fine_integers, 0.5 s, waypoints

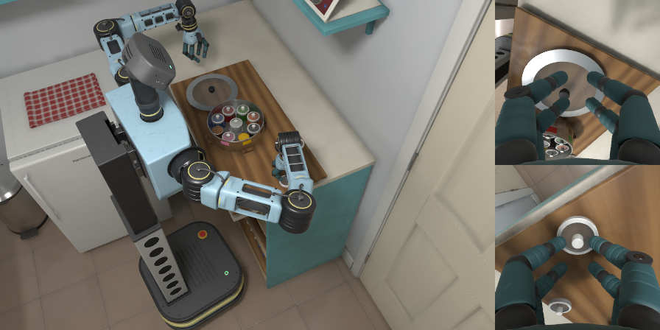R 421 -173 44, 7 9 -99, -81 59 0, 25, tips 19 -21 131, 19 21 131, -19 21 131, -19 -21 131. L 409 467 150, 4 -11 -99, 95 30 0, 21, tips 18 18 131, 19 -19 131, -19 -18 131, -19 18 131. Base. Camera -129 -873 1337, 28 51 -81, 85 -53 -4
42070,-17335,4421,-13785,27103,774,2519,1853,-2067,13093,1857,2072,13099,-1857,2118,13104,-1857,-2082,13094,40876,46685,15034,18024,24572,-957,2105,1843,1834,13110,1857,-1891,13104,-1857,-1762,13064,-1857,1840,13068,0,0,0

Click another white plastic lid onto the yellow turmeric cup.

42098,-17326,4366,-13775,27090,770,1319,1853,-1357,13099,1857,1449,13102,-1857,1428,13104,-1857,-1432,13095,40888,46695,15017,18025,24578,-950,2128,1844,1815,13106,1857,-1847,13102,-1857,-1742,13064,-1857,1851,13062,1,-8,2
